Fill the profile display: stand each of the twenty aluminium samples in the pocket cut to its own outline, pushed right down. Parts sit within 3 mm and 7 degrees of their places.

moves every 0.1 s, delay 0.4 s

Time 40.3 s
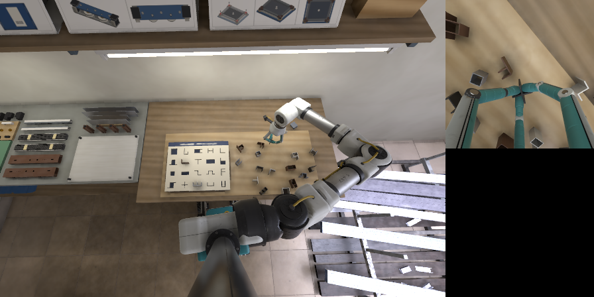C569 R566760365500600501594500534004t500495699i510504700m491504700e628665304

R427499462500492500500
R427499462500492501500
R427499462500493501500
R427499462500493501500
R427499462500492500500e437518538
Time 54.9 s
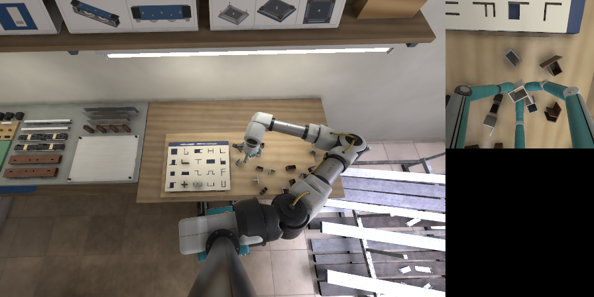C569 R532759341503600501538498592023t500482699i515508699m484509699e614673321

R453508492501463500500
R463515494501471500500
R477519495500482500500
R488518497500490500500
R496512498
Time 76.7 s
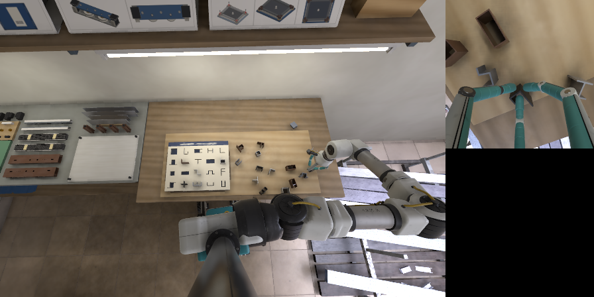C569 R625772329500600500579500561015t500486700i512507700m488507700e641647258

Rt500505500i495497500m504497500
Rt500505500i495497500m504497500
Rt500505500i495497500m505498500
Rt500501499i497499499m502499499
Rt500505498i492496496m507497497
hold
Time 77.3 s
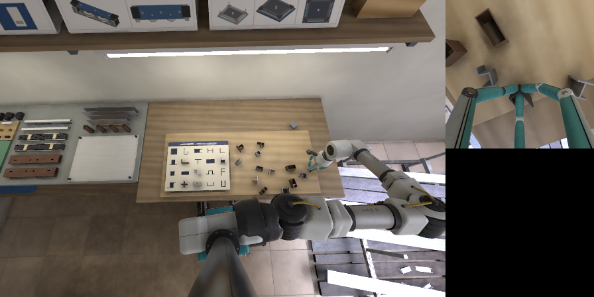C569 R625772329500600500580500561006t500491700i508504700m491505700e641647258

Ri494497497
hold
hold
R497490499
R494480500e500499491
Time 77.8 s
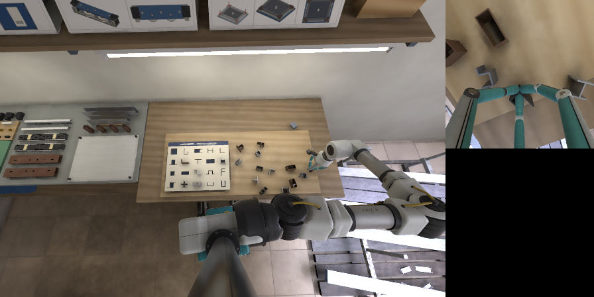C569 R625772329500600500580500561002t500493699i506503700m492504700e641647258

R484466503500498500500
R470460506500495500500
R452466510500491500500
R438478514500488499500
R429490515500486499500
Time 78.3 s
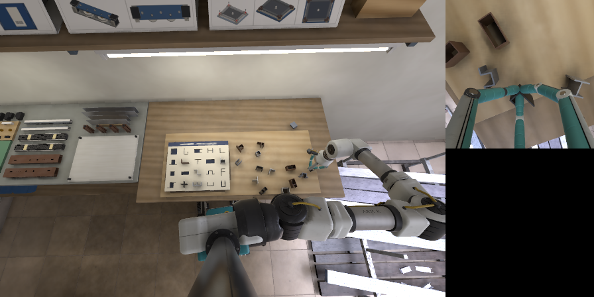C569 R624768329500600500579500561002t500493699i506503700m493504700e641646257

R425496516500485500500
R424499515500485500500
R423499514500485500500
R422499513500485500500
R422498513500485500500
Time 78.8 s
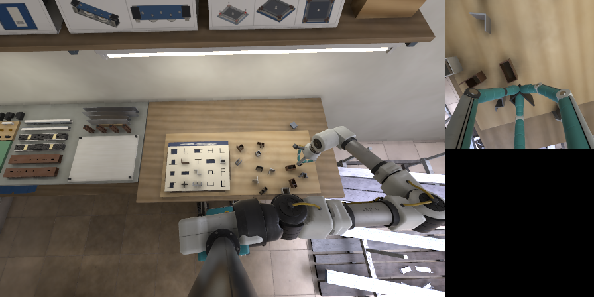C569 R602758334501600501569499572002t500493699i506503700m493504700e641648261

R423499512500485500500e477525563
R423499511501485500500t500503499m506495497e471522564
R423499510501485500500
R423498509501485500500
R423499508500485500500i495498499m506497498
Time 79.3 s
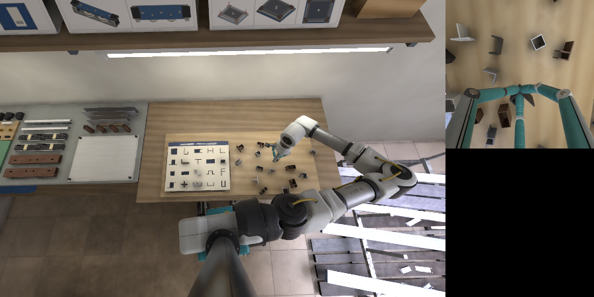C569 R569758340501600500551499586002t500493699i506503699m493504700e637659286

R423499508500485500500
R422499507501485500500i494498498
R422499506501485501500t500503499e441513550
R423498505501485501500
R423499505501485501500
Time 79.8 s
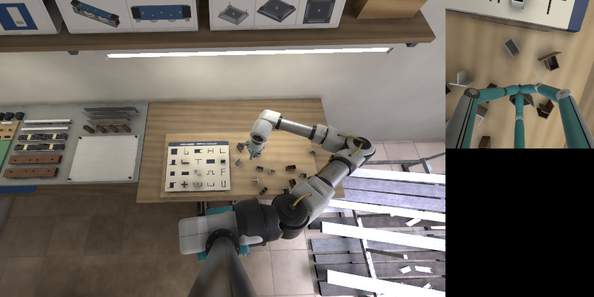C569 R536758345501600501531499595002t500493699i506503700m493504700e621670314

R423498505501485500500
R423499503501485500500
R422499503501486500500
R422499502501486501500
R423499502501485501500
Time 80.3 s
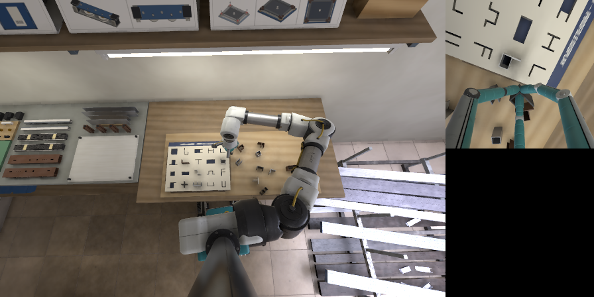C569 R503758347500600502509498600002t500493699i506504700m492504700e594676337

R423499501501485501500
R424499500501485500500
R426501499501486500500
R437508498501488501500i494497498m507496497
R451515498501490501500
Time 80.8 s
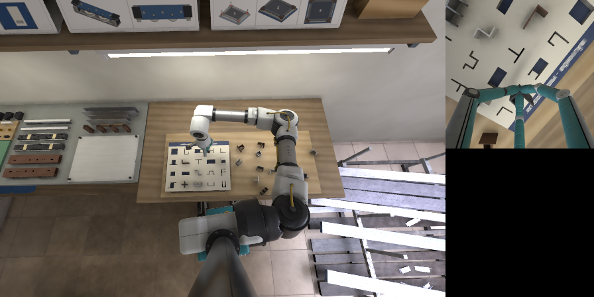C569 R471758349500600502486498599002t500493699i506504700m492504700e562679348

R470519499
R484518499501497501500
R494512499
R498506499
hold
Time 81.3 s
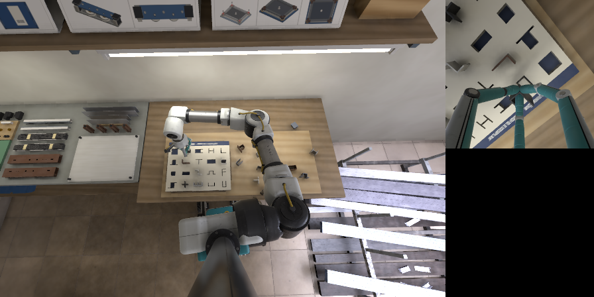C569 R444762349500600503468498595002t500493699i506503700m493504700e534680348

hold
hold
hold
hold
R500499498
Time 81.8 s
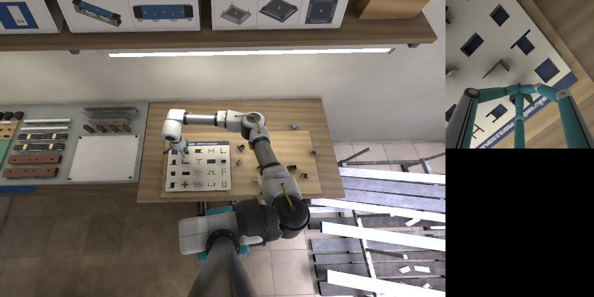C569 R442766349499600503467497594002t500493699i506503700m493504700e531682346

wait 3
R500500499
R500501498
R499503498
R499505498
hold
hold
Ri495498498m506497497
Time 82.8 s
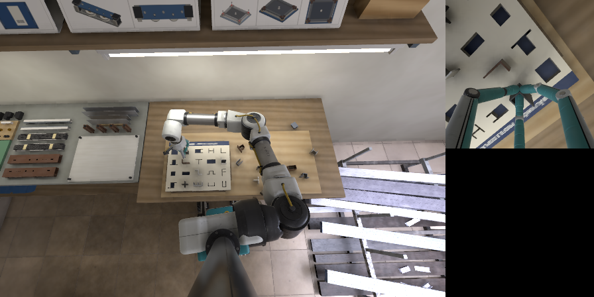C569 R442766349499600503467497594002t500493699i506503700m493504700e531682347

hold
hold
R499503499
R499506499
R499506499
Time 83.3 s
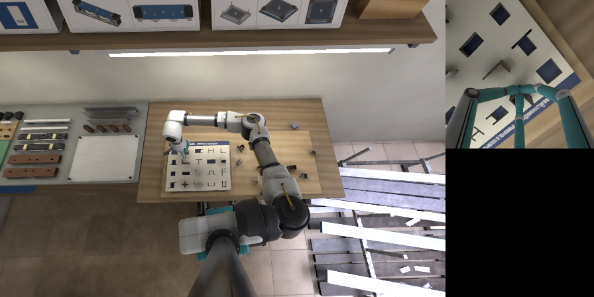C569 R442768349499600503467497594002t500493699i506503700m493504699e531683346

R499504499t500502499i496498498m505498498
Rt500501500i499499500m502499500
Rt500499500i501500500m499500500
Ri501501500m499501500
Rt500498500i502501500m498501500
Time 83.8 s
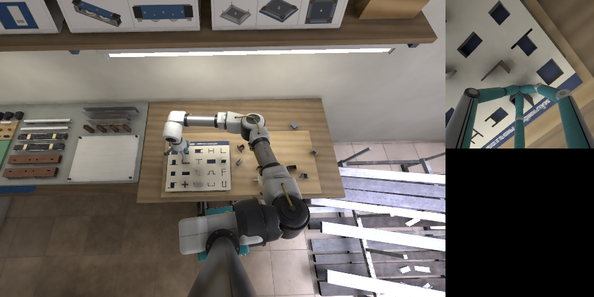C569 R442769349499600503467497594002t500493699i506503700m493504699e531684346

Rt500497500i502502500m498501500
Rt500495500i505503500m496502500
Rm498502500
Rm499501500
hold
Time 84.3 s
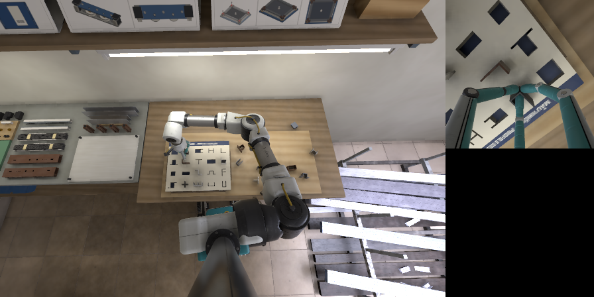C569 R442770349499600503467497594007t500491699i508504700m491505700e531684346

R499499499
R498499499
hold
R498499499
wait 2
R499491499
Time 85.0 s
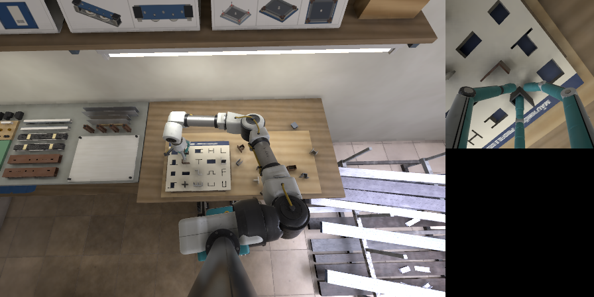C569 R442770349499600503467497594015t500486699i512507700m488507699e530684346

R500483499
R507479500500503499500
R517481499500507499500t500498500i501501500m498501500
R535487500500513500500
R551493500500519500500t500498500e551504503
R565497501499524500500e564504501
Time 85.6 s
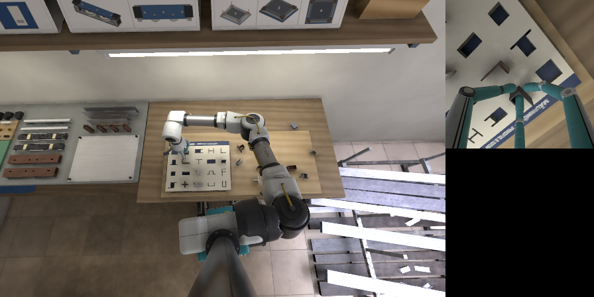C569 R442768349499600503467497594015t500486699i512507700m488507699e530683346

R571499501499527500500e569506496
R574499501499529500500e572501493
R575500500499529499500e572500488
R575499501499529499500
R574499501499529499500
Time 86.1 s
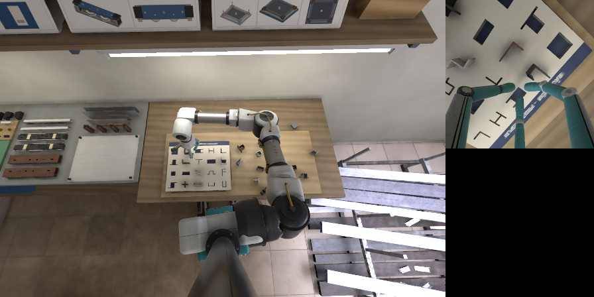C569 R458763349500600503487497599019t500484699i513508700m486508700e547682348

R574499501500529499500
R574499500500529500500
R575499500500528500500
R575499501499528500500
R575499501499529499500
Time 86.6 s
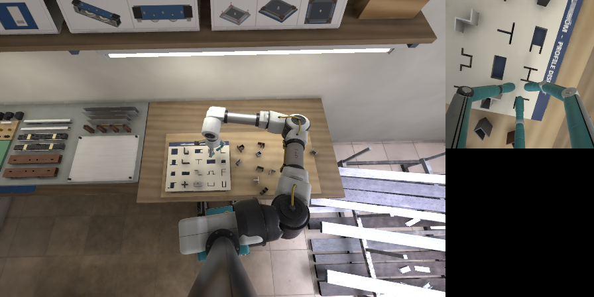C569 R490763351500600502530498595019t500484699i513508700m486508700e577682343

R575499501499529499500
R575499501500529499500
R575499501500529500500
R575498501500529500500
R574498501500528500500
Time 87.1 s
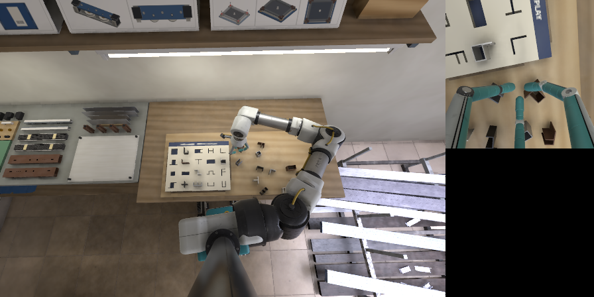C569 R522763352501600501567499574019t500484699i513508700m486508700e606678328

R574498501500528500500
R575499501500529500500
R575499501500529500500
R575498501500529500500
R575498500500528500500
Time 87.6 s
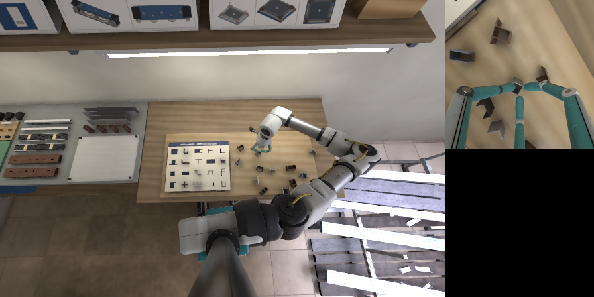C569 R554763353501600501592499539019t500484699i513508700m486508700e626670306

R575498501500529500500
R575499501501529500500
R575498501501529500500
R574498500501528499500
R571499501500527499500
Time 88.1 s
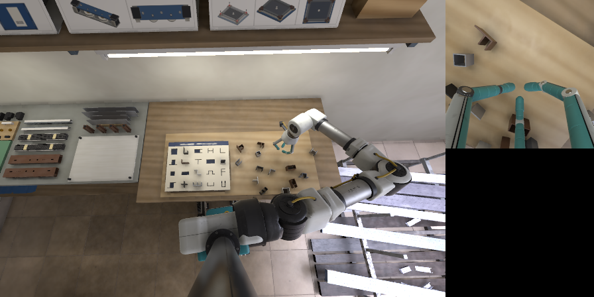C569 R587763354500600500600500496019t500484699i513508700m486508700e636661287

R561502501500523500500
R548506500500518500500
R530508499501511499500
R515508499501506499500
R504505499
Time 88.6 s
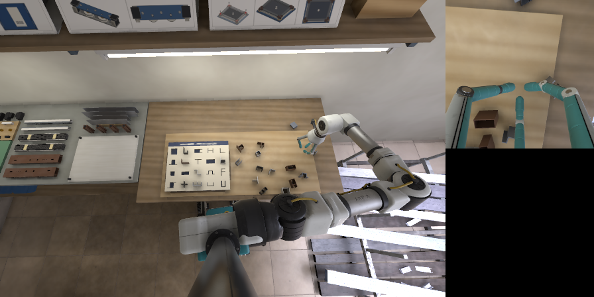C569 R619763355500600500589500455019t500484699i513508700m486508700e639654276

hold
hold
hold
hold
hold
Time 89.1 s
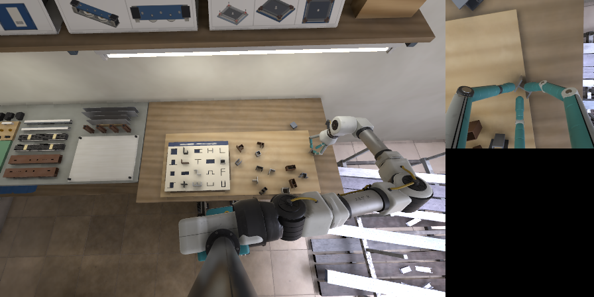C569 R632766356500600500580500440019t500484699i513508700m486508700e639654275

hold
R498498499
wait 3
R499502499
R499507500
R499512500
R499515499
R499513499
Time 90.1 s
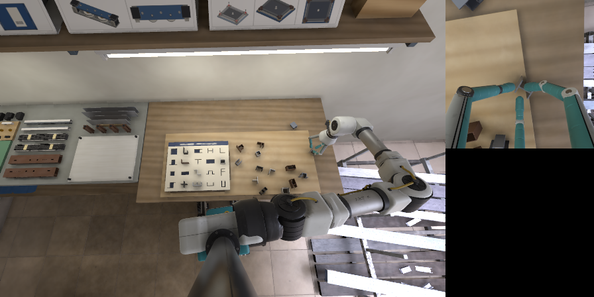C569 R632767356500600500580500440019t500484699i513508700m486508700e639654275

R499510498
hold
hold
hold
Rt500503500i497498499m503499500
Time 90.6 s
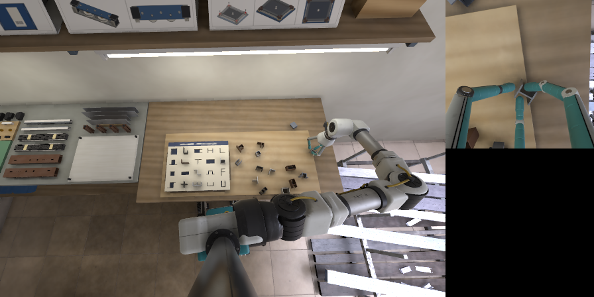C569 R632772356500600500580500440019t500484699i513508700m486508700e639656277

R499499499t500505500i495497499m504497500
Rt500505500i495497500m504497500
Rt500505500i496497500m504497500
Rt500505500i496497500m505498500
Rt500501500i496497500m505498500
Ri495497500m501500500
